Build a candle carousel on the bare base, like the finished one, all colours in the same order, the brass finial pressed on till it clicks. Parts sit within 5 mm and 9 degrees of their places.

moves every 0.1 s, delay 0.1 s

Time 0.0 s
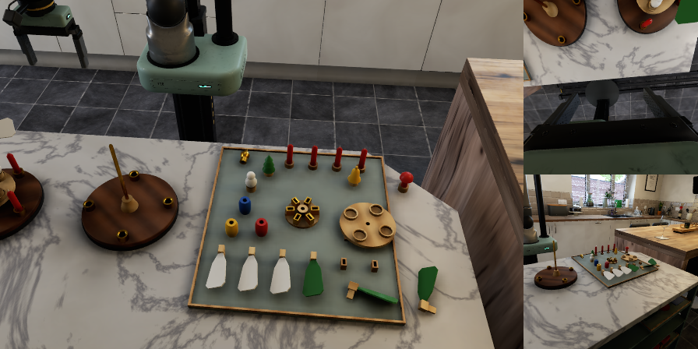C546 R387647478500600500400500510110e430565555

hold
B500504500
B500514500
B500527500
B500539500
B499549500
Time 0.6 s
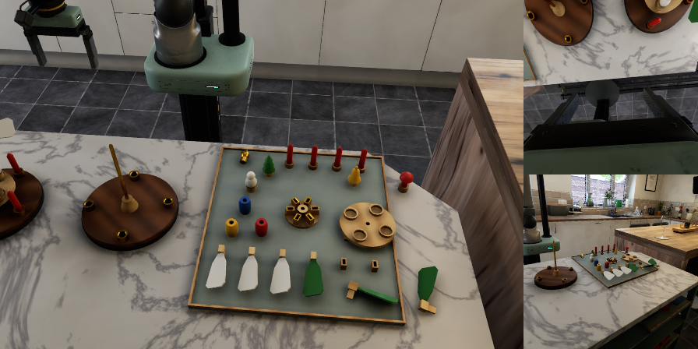C546 R398647477500600500400500510110e441565553

B499556500
B500560500
B500560500
B500557500
B500551500
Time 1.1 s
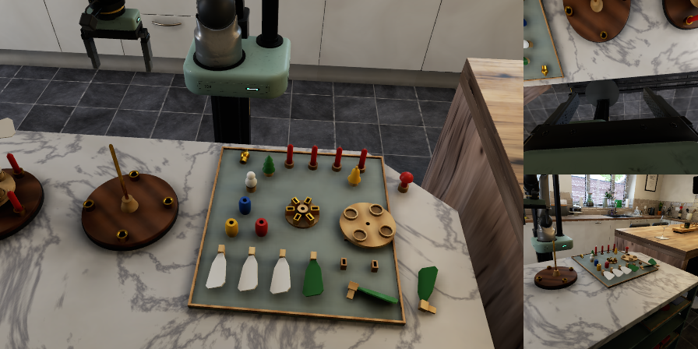C546 R430647474500600500400500510110e473565551

B499542500
B499532500
B501520500
hold
hold
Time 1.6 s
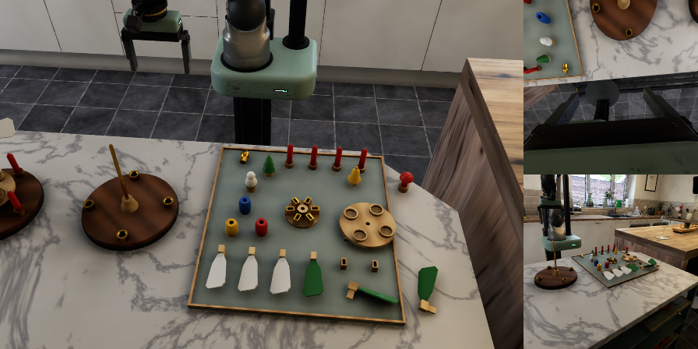C546 R446647473500600500400500510110e488565549

hold
hold
hold
hold
hold
R502494499500500500460
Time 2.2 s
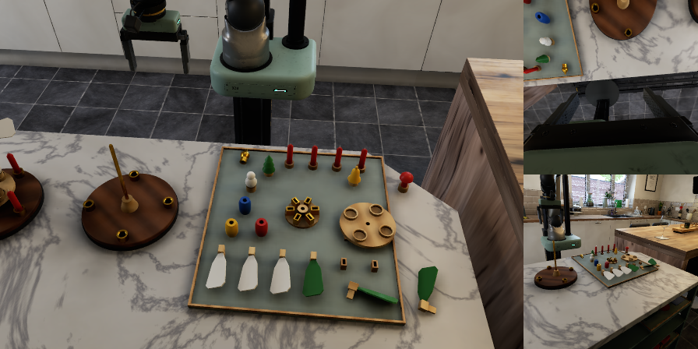C546 R445647473500600500400500510110e488565549

R505489498500498500460
R514494494500493500460
R523502490501488500475
R532508486501484500500
R538512483501482500500
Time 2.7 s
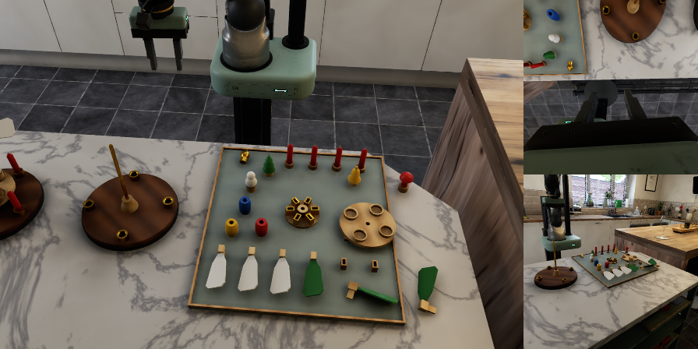C546 R453645469500600501400500496045e489565549

R540515483501481500500
R540516483501481500500
R540516483501482500500
R540516483501482500500
R540516482501481500500
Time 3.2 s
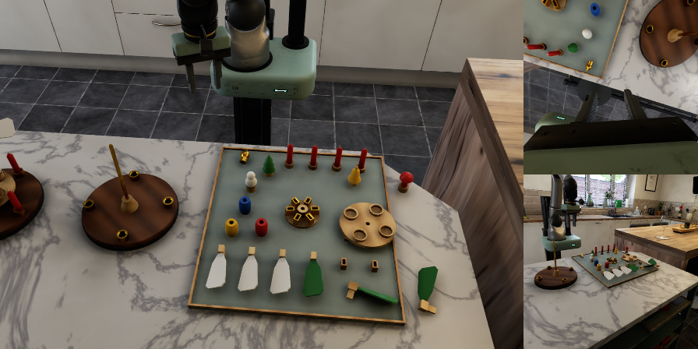C546 R475654460499600503408500461045e495568541

R539516482500481500500
R539517483500482501500
R540517484500482501500
R540517483500481500500
R539518483501481500500
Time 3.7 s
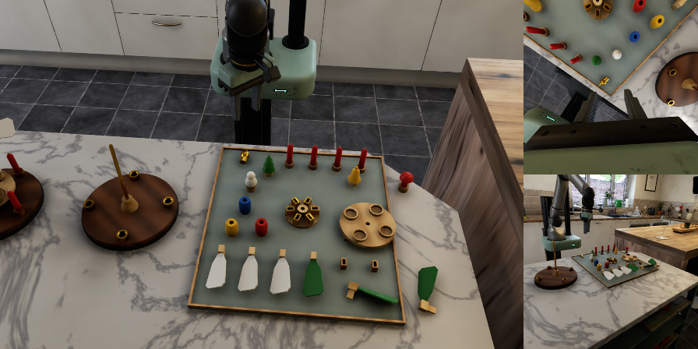C546 R497663450497600503428500431045e502572531

R539517482501482501500e519513479
R539517482500482501500e520514480
R539517483500481500500
R538518483500481500500
R539518482500482501500
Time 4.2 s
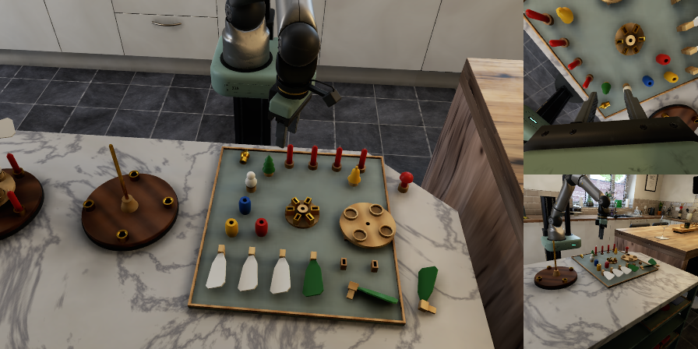C546 R519673440494600503457500410045e512580520

R540518482500482501500
R539518483500482501500
R539518483500481500500
R539518483500481500500
R538519482500482501500
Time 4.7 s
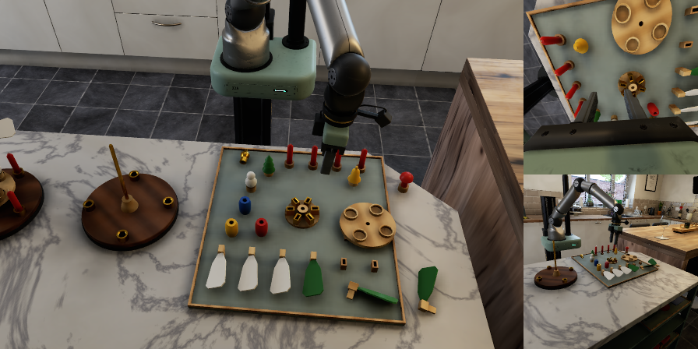C546 R541683430492600501492501400045e521592508

R538520483499482501500
R537520483499481501500
R534520485499482500500
R530520486499484500500e517527488
R523517490500489500500
